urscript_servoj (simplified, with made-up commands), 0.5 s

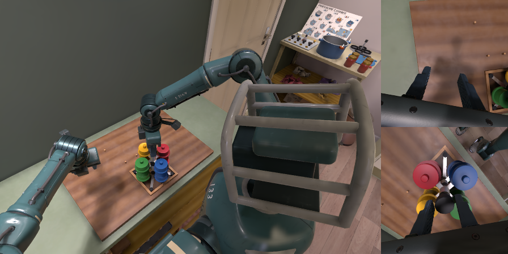R joints 141 -5 -142 93 -24 55 169, 433 -6 188, 0 1 -100, -86 51 1, 38. L joints 109 49 -109 102 90 -66 -147, 532 212 166, 33 -12 -94, -35 -94 -1, 50. Torso joints 431. Base. Camera 5 315 849, 44 -55 -71, -71 -70 9
right: servoj([2.4545, -0.0789, -2.4778, 1.6250, -0.4247, 0.9513, 2.9452])
right: rq_move(167)
left: servoj([1.9110, 0.8599, -1.9092, 1.7802, 1.5736, -1.1475, -2.5719])
left: rq_move(140)
set_torso([0.431])
set_base([0.000, 0.000, 0.0000])

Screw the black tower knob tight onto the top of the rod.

right: servoj([2.3036, 0.0740, -2.2689, 1.6169, -0.7350, 1.0805, 2.1893])
right: rq_move(158)
left: servoj([1.9114, 0.8593, -1.9089, 1.7791, 1.5745, -1.1481, -2.5725])
